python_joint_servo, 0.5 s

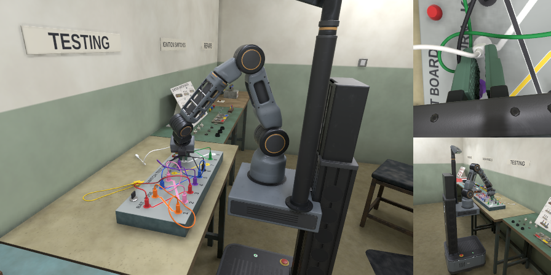R joints -20 14 128 -42 48 125, 414 28 88, 15 -48 -87, -96 -29 -1, 11. Torso joints 434. Base. Camera 35 958 532, 27 -90 -34, -96 -29 2
arm.servo_j([-0.347, 0.241, 2.233, -0.735, 0.839, 2.178])
arm.gripper.move(0.011)
torso.move(0.434)
base.move(0.000, 0.000, 0.000)

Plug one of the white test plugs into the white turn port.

arm.servo_j([-0.349, 0.277, 2.238, -0.761, 0.811, 2.216])
arm.gripper.move(0.000)
